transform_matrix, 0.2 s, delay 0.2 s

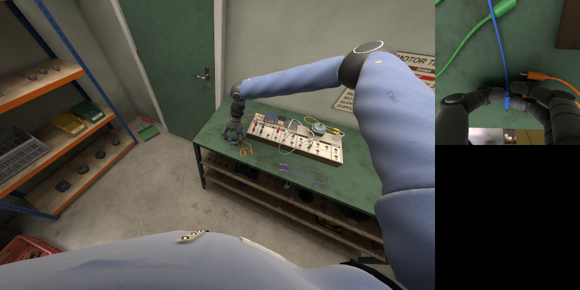R 749 39 3, -12 4 -99, -30 -95 0, 7, tips 0 -15 159, 15 14 158, -15 14 160. Base. Camera 131 11 751, 60 12 -79, 19 -98 0
matrix: 0.947 -0.298 -0.122 0.749 -0.296 -0.954 0.038 0.039 -0.128 0.000 -0.992 0.003; gripper: 0.007; thumb: 0.000 -0.015 0.159; index: 0.015 0.014 0.158; middle: -0.015 0.014 0.160
base: 0.000 0.000 0.000

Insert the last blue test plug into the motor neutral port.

matrix: 0.947 -0.296 -0.127 0.748 -0.293 -0.955 0.041 0.039 -0.134 -0.002 -0.991 0.000; gripper: 0.008; thumb: 0.000 -0.017 0.158; index: 0.015 0.009 0.160; middle: -0.015 0.016 0.160
